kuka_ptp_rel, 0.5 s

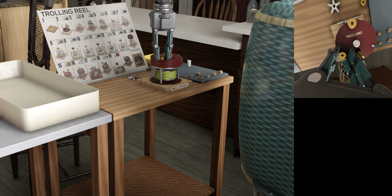R joints 158 12 31 121 -29 -49 85, 571 -49 131, 1 0 -100, -63 -77 0, 27. Torso joints 438. Camera -363 1101 473, 62 -71 -33, -75 -66 1

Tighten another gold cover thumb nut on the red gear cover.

PTP_REL {A1 -9.26, A2 11.33, A3 12.36, A4 0.33, A5 -16.44, A6 -9.15, A7 -48.19}
